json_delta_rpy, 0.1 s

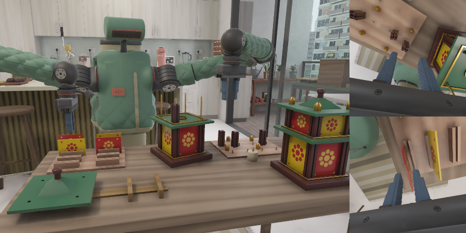R 495 -245 860, 0 0 -100, 99 -10 0, 20. L 627 353 981, -1 -1 -100, 20 -98 1, 38. Camera 1490 -108 1115, -94 26 -22, 27 96 1

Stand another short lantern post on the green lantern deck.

{"right": {"position": {"x": 0.0, "y": 0.3, "z": 0.1}}, "left": {"position": {"x": -2.6, "y": 10.3, "z": -21.4}, "rotation": {"roll": 0.1, "pitch": -0.2, "yaw": -0.5}}}
